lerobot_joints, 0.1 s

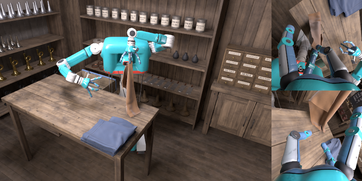R joints 23 65 -23 104 127 -66 20, 407 -244 987, 1 89 -45, 100 -1 0, 40, tips 0 -27 123, 96 0 109, 0 27 123, -97 0 108. L joints 111 35 -63 97 -74 98 71, 385 15 1196, 18 -5 -98, 93 -31 18, 0, tips 0 5 125, 75 0 122, 0 -3 127, -75 0 122. Torso joints 462. Base. Camera 1809 -88 1774, -86 9 -50, 9 100 3
{"right_j1.pos": 23.4, "right_j2.pos": 65.4, "right_j3.pos": -22.6, "right_j4.pos": 104.5, "right_j5.pos": 126.5, "right_j6.pos": -66.4, "right_j7.pos": 19.9, "right_grip.pos": 32, "right_thumb_x.pos": 0.0, "right_thumb_y.pos": -27.0, "right_thumb_z.pos": 123.2, "right_index_x.pos": 96.1, "right_index_y.pos": 0.0, "right_index_z.pos": 108.6, "right_middle_x.pos": 0.0, "right_middle_y.pos": 26.8, "right_middle_z.pos": 123.1, "right_ring_x.pos": -96.6, "right_ring_y.pos": 0.0, "right_ring_z.pos": 108.2, "left_j1.pos": 111.3, "left_j2.pos": 35.1, "left_j3.pos": -63.0, "left_j4.pos": 97.3, "left_j5.pos": -74.2, "left_j6.pos": 98.3, "left_j7.pos": 71.0, "left_grip.pos": 0, "left_thumb_x.pos": 0.0, "left_thumb_y.pos": 5.5, "left_thumb_z.pos": 124.6, "left_index_x.pos": 75.4, "left_index_y.pos": 0.0, "left_index_z.pos": 121.8, "left_middle_x.pos": 0.0, "left_middle_y.pos": -3.2, "left_middle_z.pos": 126.7, "left_ring_x.pos": -74.7, "left_ring_y.pos": 0.0, "left_ring_z.pos": 121.7, "t1.pos": 461.5, "forward.pos": 0.0, "left.pos": 0.0, "turn_left.pos": 0.0}

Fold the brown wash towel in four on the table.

{"right_j1.pos": 21.1, "right_j2.pos": 66.1, "right_j3.pos": -20.6, "right_j4.pos": 103.2, "right_j5.pos": 128.7, "right_j6.pos": -68.2, "right_j7.pos": 17.1, "right_grip.pos": 32, "right_thumb_x.pos": 0.0, "right_thumb_y.pos": -26.4, "right_thumb_z.pos": 123.1, "right_index_x.pos": 96.7, "right_index_y.pos": 0.0, "right_index_z.pos": 107.8, "right_middle_x.pos": 0.0, "right_middle_y.pos": 26.5, "right_middle_z.pos": 123.0, "right_ring_x.pos": -96.6, "right_ring_y.pos": 0.0, "right_ring_z.pos": 108.3, "left_j1.pos": 111.6, "left_j2.pos": 32.9, "left_j3.pos": -62.5, "left_j4.pos": 98.0, "left_j5.pos": -74.0, "left_j6.pos": 97.3, "left_j7.pos": 70.8, "left_grip.pos": 0, "left_thumb_x.pos": 0.0, "left_thumb_y.pos": -24.2, "left_thumb_z.pos": 100.5, "left_index_x.pos": 75.5, "left_index_y.pos": 0.0, "left_index_z.pos": 121.7, "left_middle_x.pos": 0.0, "left_middle_y.pos": 40.8, "left_middle_z.pos": 87.6, "left_ring_x.pos": -74.7, "left_ring_y.pos": 0.0, "left_ring_z.pos": 121.6, "t1.pos": 461.5, "forward.pos": 0.1, "left.pos": 0.0, "turn_left.pos": 0.0}
